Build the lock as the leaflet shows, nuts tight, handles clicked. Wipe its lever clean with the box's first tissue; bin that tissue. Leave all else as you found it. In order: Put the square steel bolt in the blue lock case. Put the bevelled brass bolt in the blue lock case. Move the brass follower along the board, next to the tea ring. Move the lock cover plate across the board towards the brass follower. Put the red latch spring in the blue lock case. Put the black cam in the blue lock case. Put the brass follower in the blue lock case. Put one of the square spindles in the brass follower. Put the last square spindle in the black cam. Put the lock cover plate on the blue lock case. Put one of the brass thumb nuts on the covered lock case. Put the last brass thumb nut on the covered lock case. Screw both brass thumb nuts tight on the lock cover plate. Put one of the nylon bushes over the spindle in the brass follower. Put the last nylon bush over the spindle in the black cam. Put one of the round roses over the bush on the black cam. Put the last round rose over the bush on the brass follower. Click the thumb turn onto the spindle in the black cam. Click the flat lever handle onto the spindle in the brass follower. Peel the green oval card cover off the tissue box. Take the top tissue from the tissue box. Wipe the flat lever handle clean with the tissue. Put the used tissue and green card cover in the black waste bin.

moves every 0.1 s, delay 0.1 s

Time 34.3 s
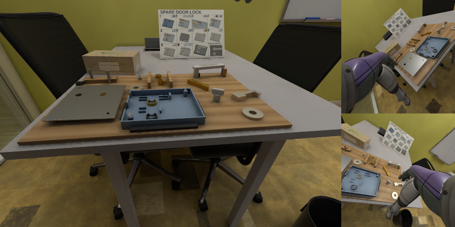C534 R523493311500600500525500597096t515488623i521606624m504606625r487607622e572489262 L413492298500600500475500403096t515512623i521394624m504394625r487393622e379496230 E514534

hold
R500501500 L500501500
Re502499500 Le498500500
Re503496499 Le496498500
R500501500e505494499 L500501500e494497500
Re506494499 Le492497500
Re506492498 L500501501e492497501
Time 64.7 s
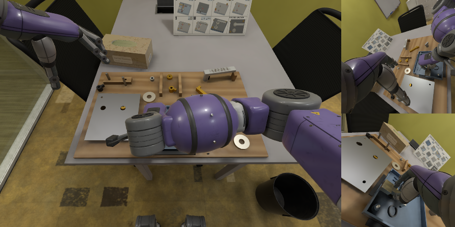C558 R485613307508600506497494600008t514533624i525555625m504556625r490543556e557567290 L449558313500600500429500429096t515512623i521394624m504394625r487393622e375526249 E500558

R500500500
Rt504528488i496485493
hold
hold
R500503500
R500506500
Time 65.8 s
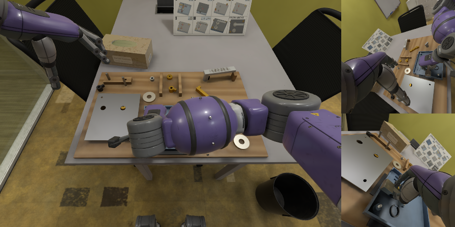C558 R485616307507600506497494600008t514533624i525555625m503557626r490543556e558567290 L449558313500600500429500429096t515512623i521394624m504394625r487393622e375526249 E500558

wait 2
R500500499
R501497500
R500493500
R500490500t505528488i496484492m502485491
R500491500
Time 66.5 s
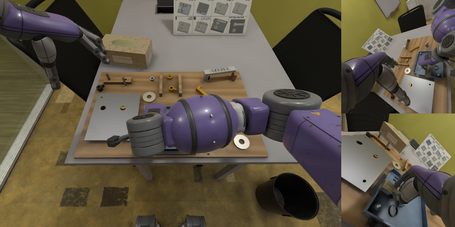C558 R485614307508600506497495600008t514533624i525555625m503556625r490543556e558567290 L448558313500600500429500429096t515512623i521394624m504394625r487393622e375526249 E500558

R500495500
R500498500i494485493m500487493
hold
hold
R500499500500502502500t504530487
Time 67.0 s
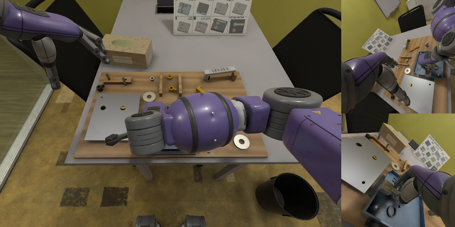C558 R485612307508600506497494600008t515532624i526554625m506556625r490543556e557566290 L449558313500600500429500429096t515512623i521394624m504394625r487393622e375526249 E500558

R500499501499504503500
R501499501499505504500
R502499501499506505500
R501499501499505504500
R500500501499503502500
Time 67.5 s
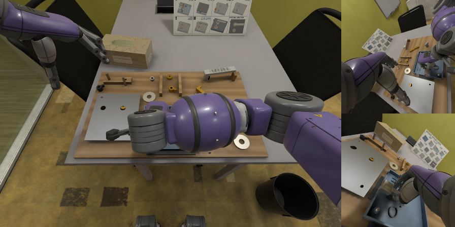C558 R486612308502600504506496600008t515532624i526554625m506556625r490543556e559568289 L449558313500600500429500429096t515512623i521394624m504394625r487393622e375526249 E500558

R500501500t505530487i494484492
hold
hold
R500499500
hold
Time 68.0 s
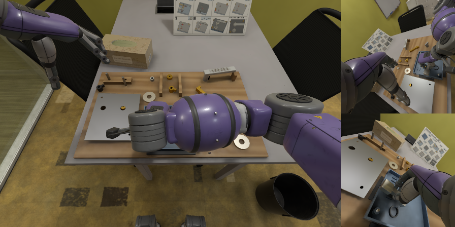C558 R486612308501600503507497600008t515532624i524555625m505555624r490543556e559568289 L448558313500600500429500429096t515512623i521394624m504394625r487393622e375526249 E500558

hold
R499499500500500499500
R499499500499499497500e495495504
R499500500498498495500
R499499500498497494500
R499499500498497493500
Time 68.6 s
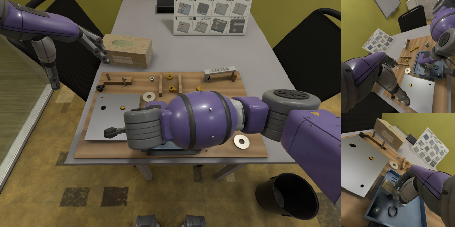C558 R485612308506600502505498600008t515532624i524555625m505555624r490543556e557567290 L448558313500600500429500429096t515512623i521394624m504394625r487393622e375526249 E500558

R498500500498498493500
R498502500499499495500
R499502500
R500501500500499499500
hold
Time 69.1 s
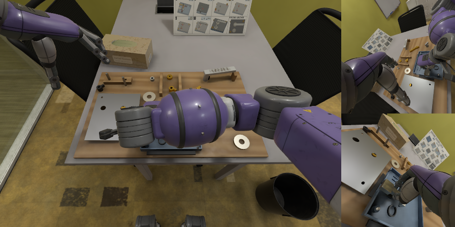C558 R485613307515599500502500600008t516532624i524555625m505555624r490543556e553566291 L449558313500600500429500429096t515512623i521394624m504394625r487393622e375526249 E500558

hold
R500500501
hold
R500500500
R500500499
hold
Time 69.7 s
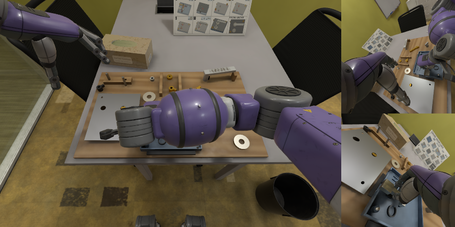C558 R485613308515599500502500600008t516532624i524555625m505555624r490543556e553566291 L449558313500600500429500429096t515512623i521394624m504394625r487393622e375526249 E500558

R500500499t503530487i496483492m500488494
hold
hold
Ri499484493m499490495
R500500500
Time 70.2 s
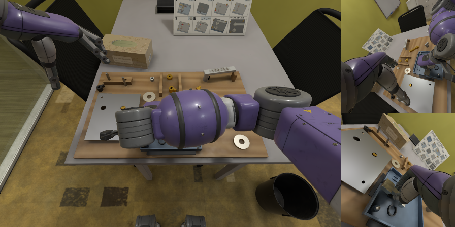C558 R485613307515599500502500600008t515532624i520555625m506555624r490543556e553566291 L449558313500600500429500429096t515512623i521394624m504394625r487393622e375526249 E500558

R500501500
hold
hold
hold
R500503500
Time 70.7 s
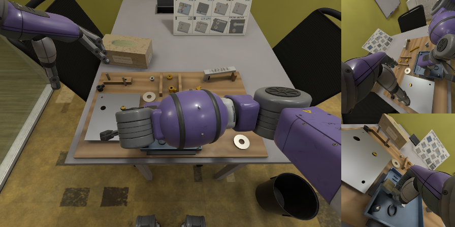C558 R485613307515599500502500600008t515532624i520556625m506555624r490543556e553566291 L448558313500600500429500429096t515512623i521394624m504394625r487393622e375526249 E500558

R500506500
R500508500
R500507500
R500505500t502530487m500489494
hold
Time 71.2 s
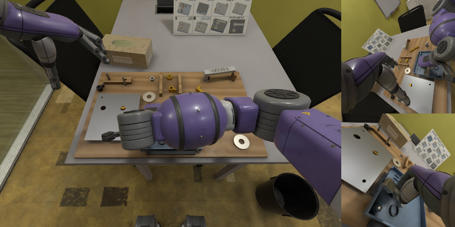C558 R485616308515599500502500600008t515533624i520556625m506555625r490543556e553567290 L448558313500600500429500429096t515512623i521394624m504394625r487393622e375526250 E500558

hold
R500500500
R500497500
R500493500
R500490499e499494504
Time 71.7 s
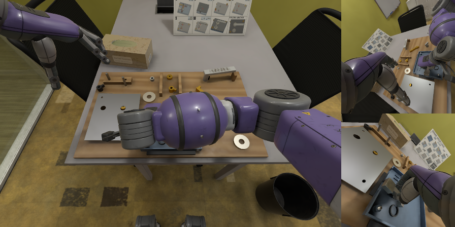C558 R485615308515599500502500600008t514533624i520555625m508556625r490543556e553567290 L449558313500600500429500429096t515512623i521394624m504394625r487393622e375526249 E500558

R500492500
R499495500
hold
hold
hold
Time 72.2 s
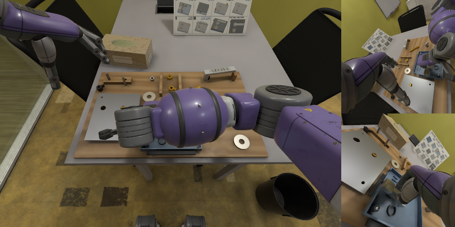C558 R485612307515599500502500600008t514533624i520556625m508556625r490543556e553565291 L449558313500600500429500429096t515512623i521394624m504394625r487393622e375526249 E500558

R500498500501499497500
R499498500502497495500
R498499500502497495500
R498501499501498496500
hold
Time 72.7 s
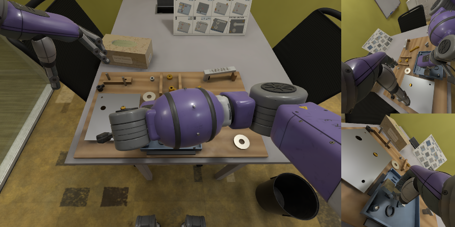C558 R485612307522598503498497600008t514533624i520556625m508556625r490543556e550564292 L449558313500600500429500429096t515512623i521394624m504394625r487393622e376526249 E500558

hold
hold
R500499500500499502500t503529488m497487494
R501499500500499504500
R502500500501500506500
R501500499501500508500m501489494
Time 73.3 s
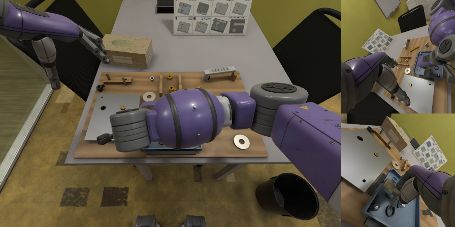C558 R485612307520598503497497600008t514533624i520556625m505555625r490543556e551565292 L449558313500600500429500429096t515512623i521394624m504394625r487393622e376526249 E500558

R501500499500499508500
R501500499500499508500
R502500499501499508500
R501500499501499507500e513500498
R501503500500500505500t502529487i501484493m498488493
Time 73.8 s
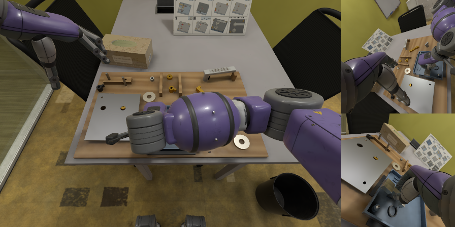C558 R485612307505600505496495600008t514533624i520556625m507555625r490543556e559566290 L449558313500600500429500429096t515512623i521394624m504394625r487393622e375526249 E500558

R501505500
R500506500t502529488i499485494
R500505500i497489496
R500503500
Rt506529488i497488495
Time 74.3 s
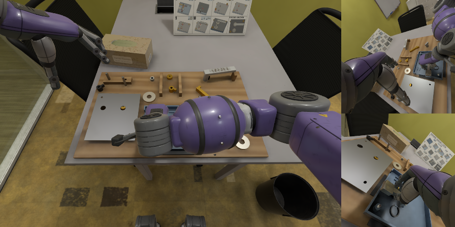C558 R485615307501600505497495600008t512533624i524555625m504556625r490543556e561567289 L448558313500600500429500429096t515512623i521394624m504394625r487393622e375526249 E500558

hold
R500500501
hold
hold
hold
